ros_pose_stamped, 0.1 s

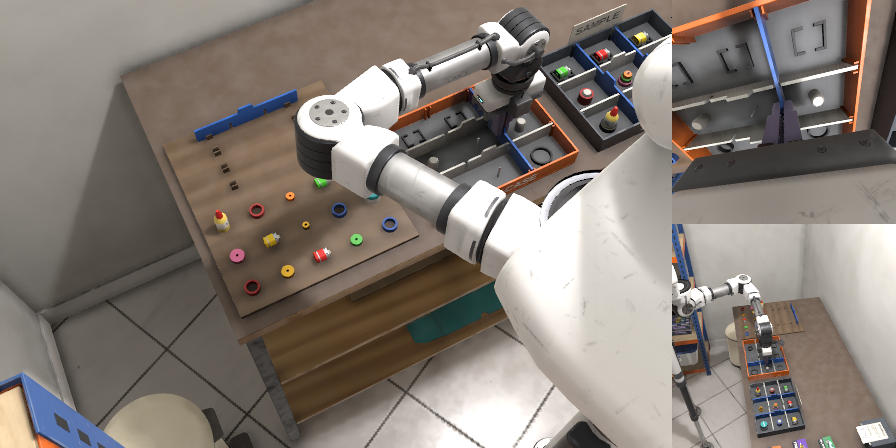R 567 -278 41, 0 0 -100, -25 -97 0, 3. Base. Camera 122 418 1085, 41 -29 -87, -65 -76 -5
pose: {position: {x: 0.5669, y: -0.2777, z: 0.0409}, orientation: {x: -0.992, y: 0.126, z: 0.002, w: 0.002}}
gripper: {position: 0.0030}
base: {forward: 0.0000, left: 0.0000, turn_left: 0.000}

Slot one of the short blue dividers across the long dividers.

pose: {position: {x: 0.5669, y: -0.2778, z: 0.0390}, orientation: {x: -0.992, y: 0.127, z: 0.002, w: 0.001}}
gripper: {position: 0.0150}
base: {forward: -0.0002, left: 0.0000, turn_left: 0.000}
